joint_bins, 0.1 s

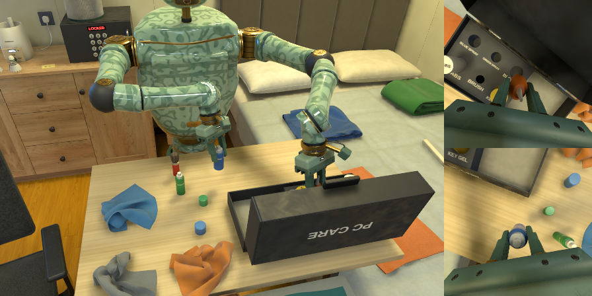R joints 100 11 -96 108 -134 93 -143, 436 46 128, 22 14 -97, 57 -82 1, 33. L joints 105 33 -103 66 -121 88 -146, 667 281 144, 23 10 -97, 42 -91 1, 33. Torso joints 270. Base. Camera 1304 -125 811, -79 16 -59, 20 98 0

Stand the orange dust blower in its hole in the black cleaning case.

124 126 125 125 125 125 130 68 125 127 128 124 128 125 127 68 128 128 128 128
